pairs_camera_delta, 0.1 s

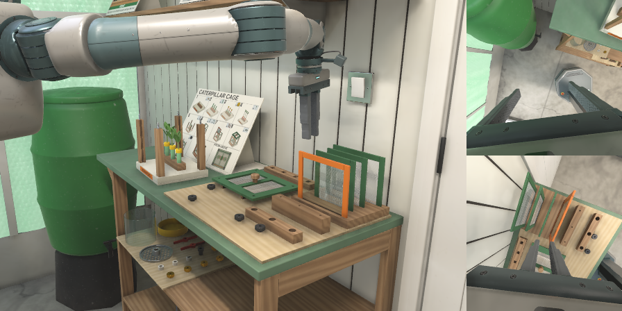R 211 -62 1126, 7 95 32, -68 28 -68, 26. L -771 -283 1470, 0 96 26, 86 14 -50, 128. Base. Camera 456, 0 -96 -26

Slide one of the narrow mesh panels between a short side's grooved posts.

R: position x=+43 y=+13 z=-33 rotation rx=-1.0 ry=+8.6 rz=+4.5 | L: position x=+0 y=+0 z=+0 | base forward=+0 left=+0 turn_left=+0.0
